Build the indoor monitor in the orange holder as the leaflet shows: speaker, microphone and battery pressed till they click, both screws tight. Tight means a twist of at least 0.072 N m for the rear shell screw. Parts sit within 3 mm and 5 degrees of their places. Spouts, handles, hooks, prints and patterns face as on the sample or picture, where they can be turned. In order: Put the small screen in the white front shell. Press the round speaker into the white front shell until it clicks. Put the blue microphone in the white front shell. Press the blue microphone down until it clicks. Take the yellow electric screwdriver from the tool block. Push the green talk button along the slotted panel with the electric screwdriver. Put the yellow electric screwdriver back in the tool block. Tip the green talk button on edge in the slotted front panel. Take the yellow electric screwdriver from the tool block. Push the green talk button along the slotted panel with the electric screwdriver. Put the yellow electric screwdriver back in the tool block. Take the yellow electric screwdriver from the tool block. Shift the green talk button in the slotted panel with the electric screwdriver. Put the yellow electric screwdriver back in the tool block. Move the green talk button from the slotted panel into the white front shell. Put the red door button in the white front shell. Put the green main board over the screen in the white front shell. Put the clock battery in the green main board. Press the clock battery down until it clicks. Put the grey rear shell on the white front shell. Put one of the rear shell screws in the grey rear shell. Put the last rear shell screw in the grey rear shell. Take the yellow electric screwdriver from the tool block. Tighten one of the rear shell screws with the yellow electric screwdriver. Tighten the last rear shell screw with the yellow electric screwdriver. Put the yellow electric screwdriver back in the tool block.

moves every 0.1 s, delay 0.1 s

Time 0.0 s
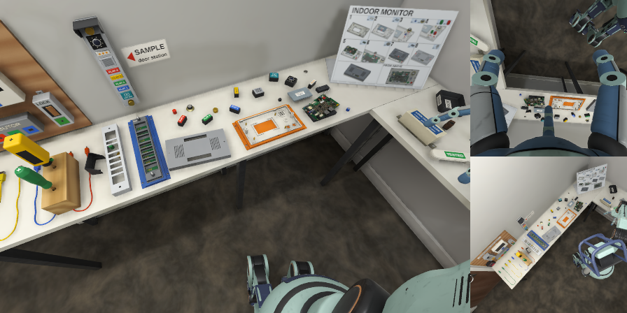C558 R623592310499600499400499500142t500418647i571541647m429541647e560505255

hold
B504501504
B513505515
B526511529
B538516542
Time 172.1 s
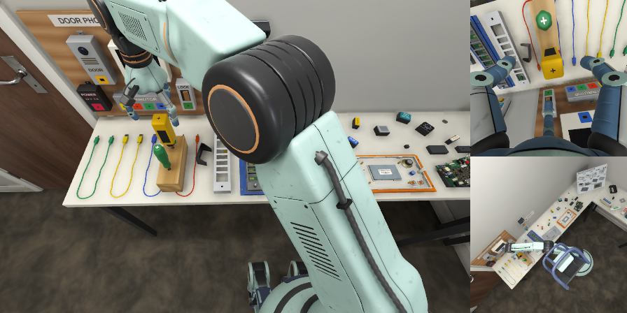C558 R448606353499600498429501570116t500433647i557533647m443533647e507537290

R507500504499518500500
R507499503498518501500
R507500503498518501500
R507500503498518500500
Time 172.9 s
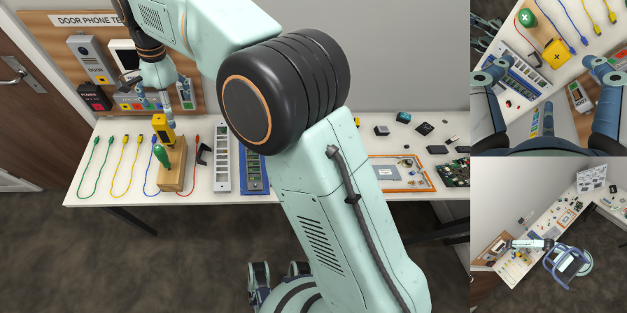C558 R453606356496600494476505597117t500433647i557533647m443534647e510536292

R507500503498518500500
R507500503498518499500
R507500503498518499500
R507500503498518500500
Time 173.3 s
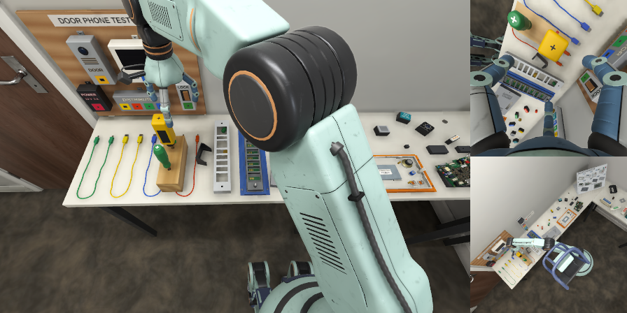C558 R456606357495600493500507600117t500433647i557533647m443534647e512536292

R507500504497518500500
R506500504497518499500
R506501503498518499500
R507500503498518499500
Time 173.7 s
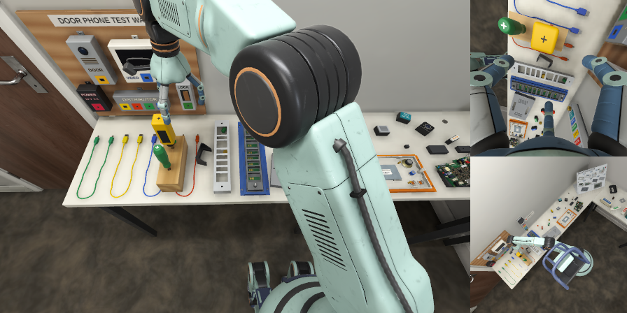C559 R459606358494599490531511594117t500433647i557533647m443534647e514536293

R507499503497518499500
R507500504497518499500
R506501503498517499500
R506501503498517499500
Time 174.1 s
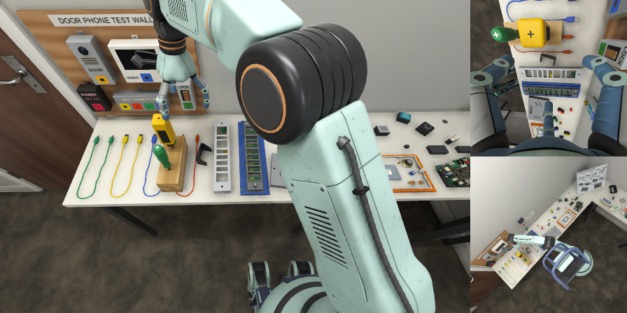C559 R462606360492599489556514582117t500433647i557533647m443534647e515536294

R507501503497518499500
R508501504497518498500
R507503504497518498500
R507505503497518498500
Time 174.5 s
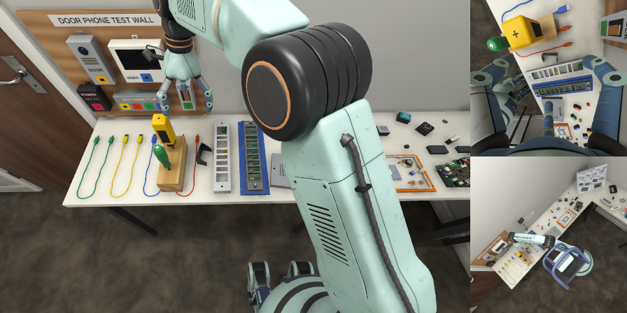C558 R465607361491599487576515563117t500433647i557533647m442534647e517537296

R508507503497517499500
R508509504497517499500
R508513505497517498500
R508518505496517498500
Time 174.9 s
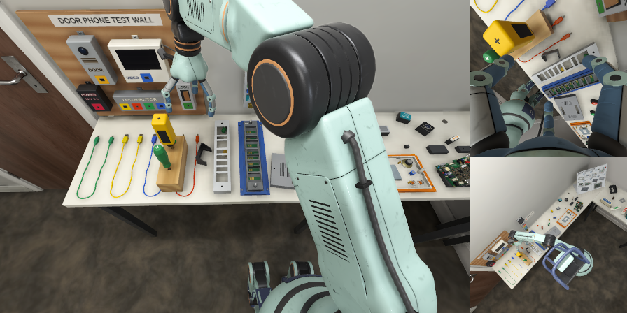C558 R468610362490598485589516543117t500433647i557533647m442534647e518537297

R510527505496516499500
R511537505496515499500
R511544506497514499500
R512548506497513499500
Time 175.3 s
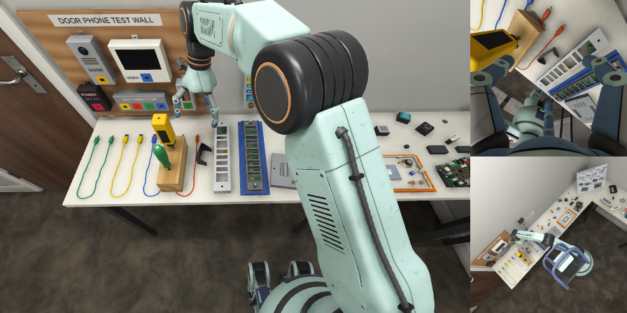C558 R473623364488598481597515520117t500433647i557533647m442534647e519541301

R512551506496513499500
R512550506496512498500
R509543505497509499500
R506535503499507499500
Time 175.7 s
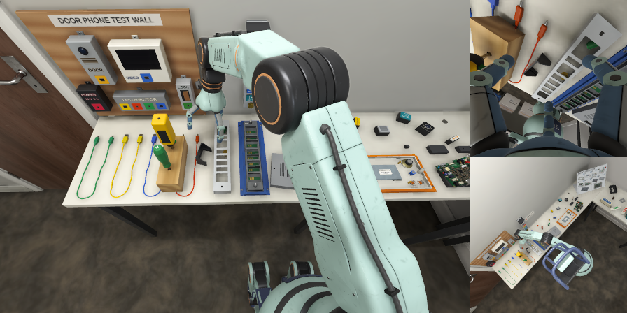C559 R478645367487597478599514501117t500433647i557533647m442534647e520549307

R503524501
R501515501500501500500
R500507501
hold
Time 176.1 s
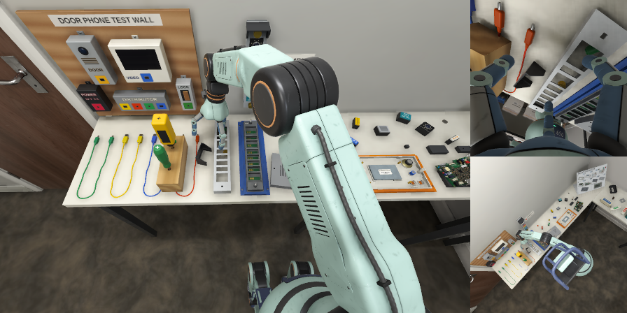C558 R479655367486596478599513495117t500433647i557533647m442534647e520555310

R500499499500500500500
hold
R500500500
hold
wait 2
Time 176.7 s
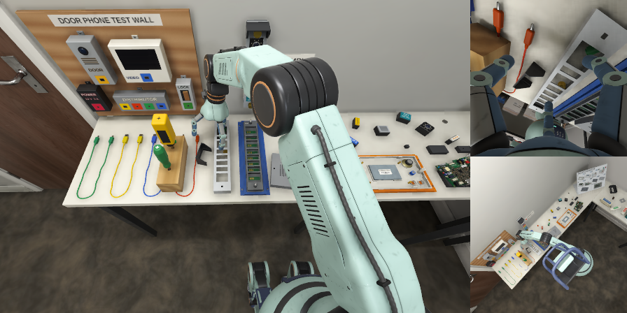C558 R479654367486596478599513495117t500433647i557533647m442534647e520555310

R500502502
R500504503
R500505503
R500505502
R500505501
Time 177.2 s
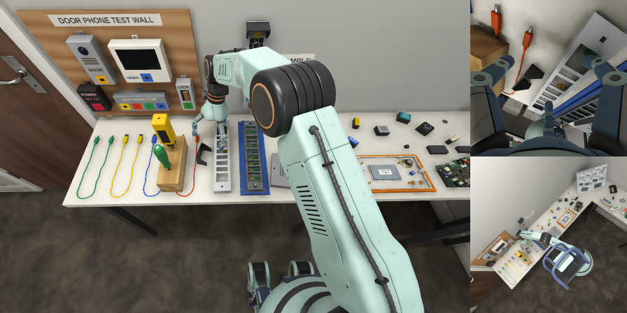C558 R479656368486596477599513495117t500433647i557533647m442534647e520557311

R500503500
R500502500
hold
R500501499
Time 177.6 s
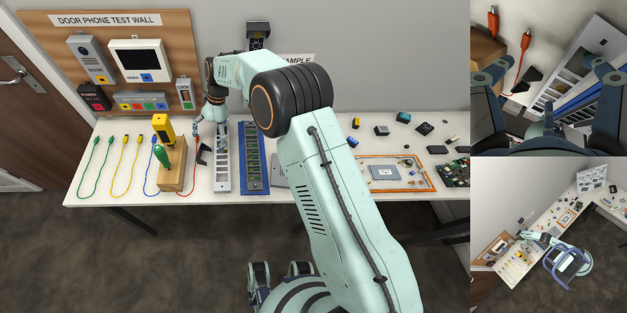C558 R479657368486596477599513495117t500433647i557533647m442534647e520558312

hold
R499500498
R499500498
R498501497
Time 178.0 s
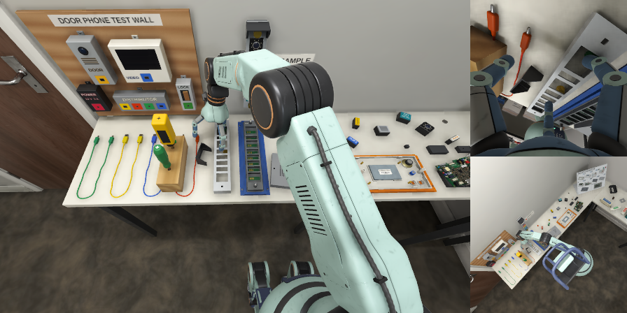C558 R479658368486596478599513495117t500433647i557533647m442534647e520557311

hold
hold
R500500499
hold
